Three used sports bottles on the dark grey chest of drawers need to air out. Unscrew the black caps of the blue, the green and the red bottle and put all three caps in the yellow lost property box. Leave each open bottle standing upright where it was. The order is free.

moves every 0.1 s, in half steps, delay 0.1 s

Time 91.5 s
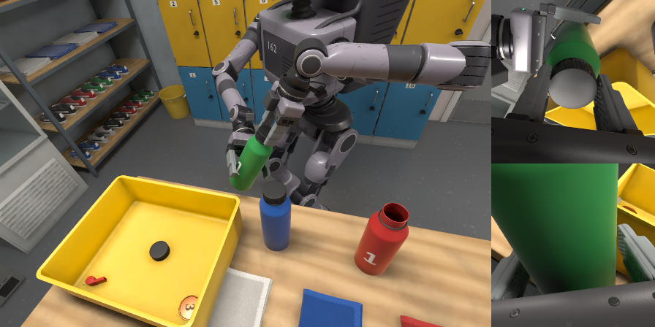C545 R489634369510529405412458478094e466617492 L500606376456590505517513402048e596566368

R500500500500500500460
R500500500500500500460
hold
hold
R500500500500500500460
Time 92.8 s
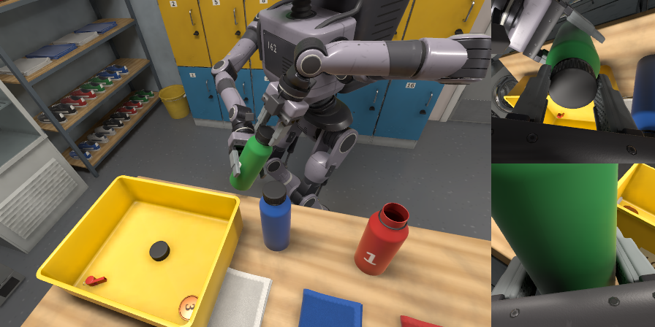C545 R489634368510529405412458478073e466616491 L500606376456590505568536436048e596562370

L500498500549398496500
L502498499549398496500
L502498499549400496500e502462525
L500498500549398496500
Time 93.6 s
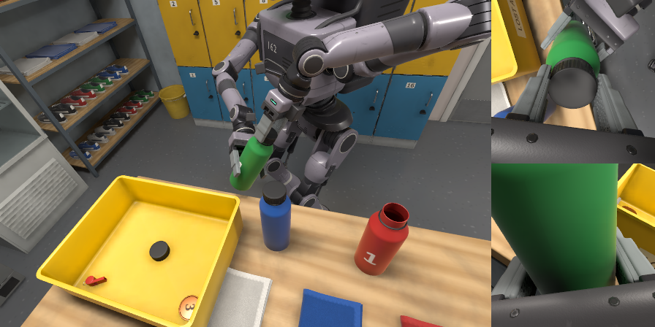C545 R489634368510529405412457478073e466617491 L500606376456590505554522581048e596547380

L502498499549398496500e491456537
L500498500549400496500e494478521
L502498499549400496500e497490511
L502498499549400496500e500494506
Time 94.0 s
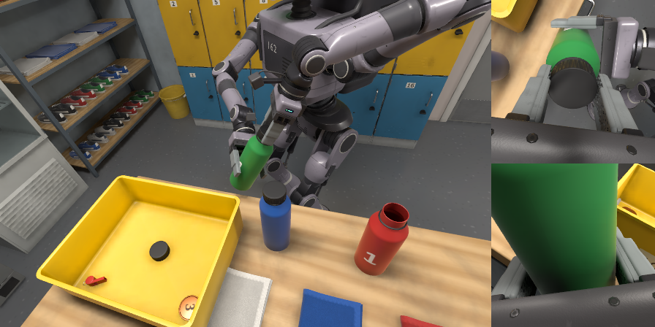C545 R489634368510529405412457478073e466617491 L500605376457590505484487598048e594541385

L501498502549398496500e501498502
L501498502549398496500e503500501
R498502501501502497500 L500498500549400496500e502502499
L502498499549400496500e504502499
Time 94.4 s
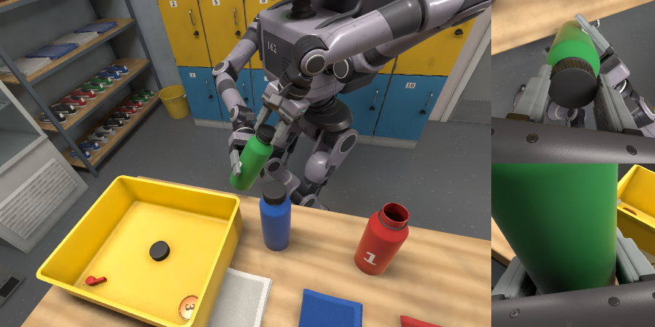C545 R489634369510528405412457478073e466617492 L500605376457590504424461551048e594540385

L503496501549400496500e504502501
R497502499 L503496501549400496500e505502503
L503494501549398496500e504502501
L502494499549398496500e504502501
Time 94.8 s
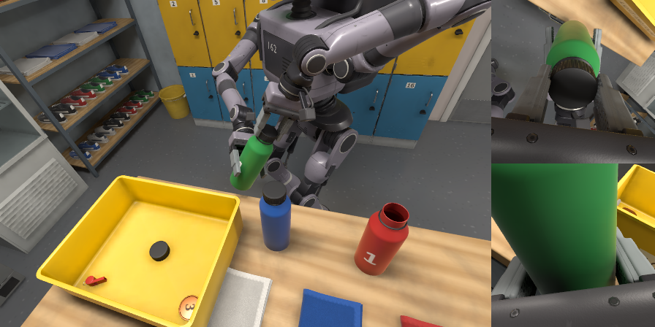C545 R489634369510528404412458479073e466617492 L501605376457590504413459472048e595541385

L502494499549402496500e504500501
L503498501535432497500e501498502
hold
L500502500502494499500
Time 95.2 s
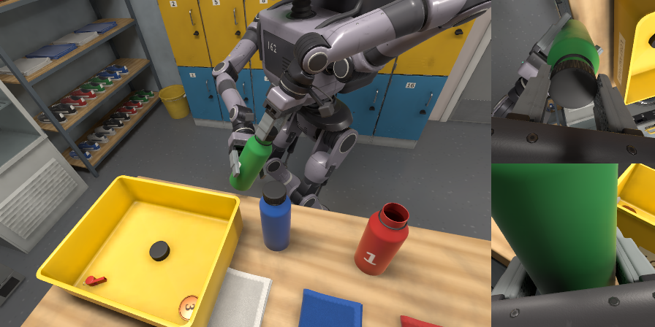C545 R488634369509528405412458479073e466617492 L501604376456590504438473427048e595540385

L500502500
hold
hold
L506488498500502500500
L513474496499504503500
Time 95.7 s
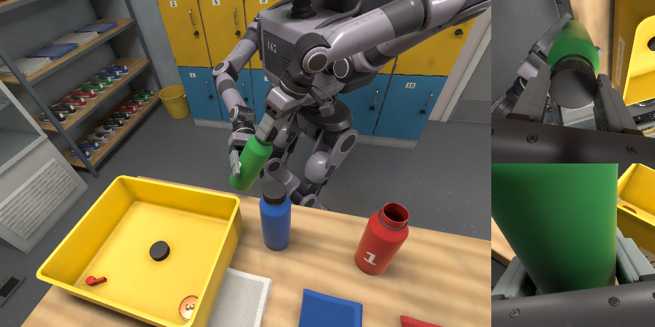C545 R488634369510529405412458479073e466617491 L501604376456590504438473427048e595540386

L518470479491516511500
L519476462482530523500
L505492444471540527500
L484508432460544526500
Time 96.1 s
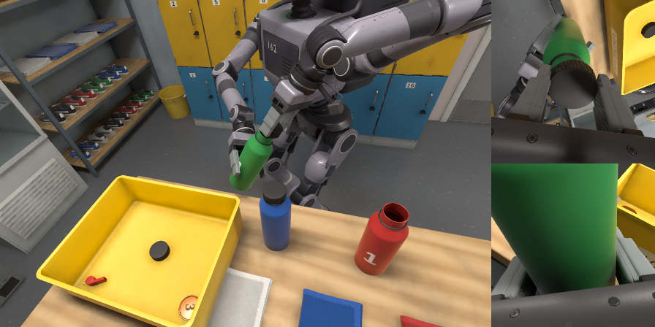C545 R488634369509529405412458479073e466617491 L505599370447585504431459440048e605551382

R494500506498500494500 L455522428459536516500e481556449
R485500513497500486500 L434528433461524502500e442522452
R478500518498500480500 L422530435465516495500e417490464
R475496521497500478500 L417530439465514490500e401466480
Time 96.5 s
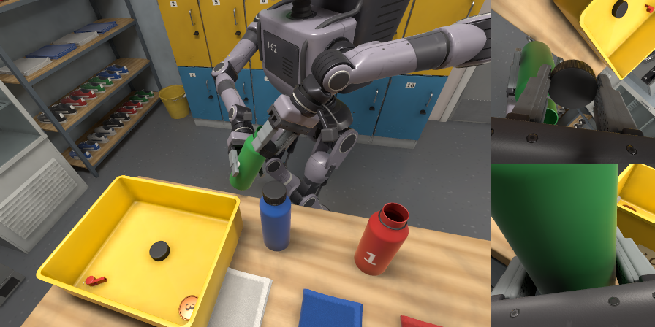C545 R487634370511527404409464479073e464618494 L494603356440580494424441472048e595556373

R474496523496500476500 L412530439466512488500e389460490
R471498527498500473500 L405532437464512487500
R469498527497500472500 L398536433461514485500
R469498527497500472500 L395538432461516485500
